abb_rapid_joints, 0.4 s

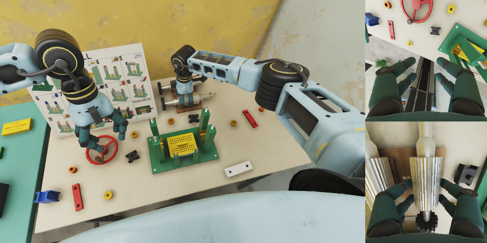R joints 68 17 -87 55 -106 74 40, 567 -128 43, 0 0 -100, -100 1 0, 45, tips 19 -30 130, 19 31 131, -19 31 131, -19 -30 131. L joints 94 45 -94 118 -74 92 8, 346 130 244, -27 0 -96, 40 -91 -11, 39, tips 18 28 131, 19 -28 131, -19 -28 131, -19 28 131. Torso joints 768. Base. Camera 122 -15 651, 48 -12 -87, -23 -97 0
T_ROB_R: MoveAbsJ [67.5,17.3,-87.5,55.0,-105.7,74.3,39.9], vmax, fine, tool0;
T_ROB_R: g_MoveTo 44.7;
T_ROB_R: Set_thumb [18.7,-30.0,130.1];
T_ROB_R: Set_index [18.6,30.9,130.8];
T_ROB_R: Set_middle [-18.6,31.0,130.7];
T_ROB_R: Set_ring [-18.6,-30.0,130.7];
T_ROB_L: MoveAbsJ [94.0,45.3,-93.9,118.4,-73.6,92.3,7.5], vmax, fine, tool0;
T_ROB_L: g_MoveTo 39.2;
T_ROB_L: Set_thumb [18.5,27.7,131.3];
T_ROB_L: Set_index [18.6,-27.8,130.7];
T_ROB_L: Set_middle [-18.6,-27.8,130.8];
T_ROB_L: Set_ring [-18.6,27.8,131.0];
Set_torso [768.4];
Set_base [0.0,0.0,0.0];

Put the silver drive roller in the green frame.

T_ROB_R: MoveAbsJ [76.4,26.7,-83.9,77.5,-102.2,87.1,51.1], vmax, fine, tool0;
T_ROB_R: g_MoveTo 29.9;
T_ROB_R: Set_thumb [18.6,-2.4,119.9];
T_ROB_R: Set_index [18.6,-10.9,111.9];
T_ROB_R: Set_middle [-18.6,-10.7,111.7];
T_ROB_R: Set_ring [-18.6,10.7,112.1];
T_ROB_L: MoveAbsJ [90.4,77.2,-100.1,133.9,-90.0,87.7,19.9], vmax, fine, tool0;
T_ROB_L: g_MoveTo 39.4;
T_ROB_L: Set_middle [-18.6,-27.9,130.7];
Set_torso [769.3];
